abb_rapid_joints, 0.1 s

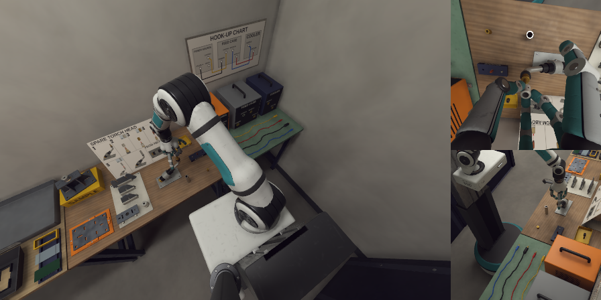R joints -19 43 98 -1 39 -26, 588 181 227, 1 -1 -100, 70 72 0, 13, tips 0 -15 146, 89 -29 145, 8 12 146, -8 11 147, -89 -29 145. Torso joints 892. Base. Camera 5 154 1006, 49 -27 -83, -48 -88 0
MoveAbsJ [-19.1,43.2,97.8,-0.7,38.7,-26.1], vmax, fine, tool0;
g_MoveTo 13.0;
Set_thumb [0.0,-15.5,146.4];
Set_index [88.7,-29.2,144.9];
Set_middle [8.3,11.7,146.1];
Set_ring [-7.9,11.1,147.0];
Set_little [-88.6,-29.2,144.7];
Set_torso [891.7];
Set_base [0.0,0.0,0.0];

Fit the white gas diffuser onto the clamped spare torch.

MoveAbsJ [-19.1,43.7,97.6,-0.8,38.3,-26.0], vmax, fine, tool0;
g_MoveTo 0.3;
Set_thumb [0.0,-6.4,141.4];
Set_index [88.7,-29.3,144.8];
Set_middle [4.4,6.3,142.9];
Set_ring [-2.5,3.9,142.6];
Set_little [-88.9,-28.5,144.8];
Set_base [-0.1,0.0,0.0];
